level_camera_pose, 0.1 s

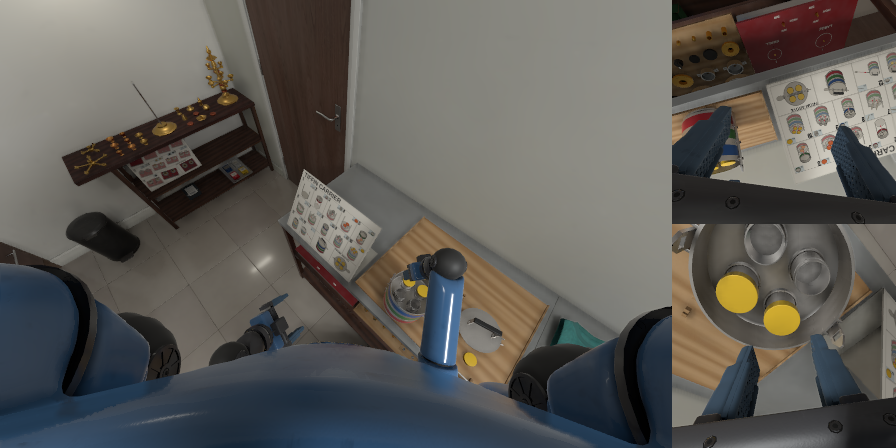R 261 718 269, -2 97 24, -100 0 -10, 49. L -134 700 142, 36 74 57, -47 -38 80, 94. Base. Camera 940, 0 84 55, 100 0 0
R565679317498597524400500490049 L467675286536574557453462580094 B500500500

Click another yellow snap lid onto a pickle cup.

R565683317499599516400500490016
